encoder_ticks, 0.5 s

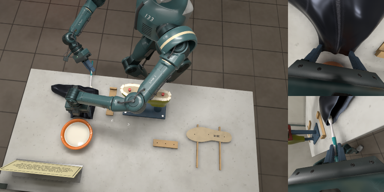R joints 43 27 -58 82 -79 70 -7, 428 1 39, -26 77 -58, 52 -40 -76, 11. L joints 73 30 -87 67 -107 79 -80, 571 216 25, 6 7 -100, -88 48 -1, 85. Torso joints 400. Base. Camera 472 712 1346, -18 -32 -93, -91 40 4
2539,2352,1392,2978,1147,2845,1970,11,2876,2388,1057,2812,830,2948,1142,85,400,0,0,2048

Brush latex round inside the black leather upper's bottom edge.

2555,2374,1334,3102,995,2783,2013,0,2872,2389,1056,2812,829,2944,1142,85,399,0,0,2048
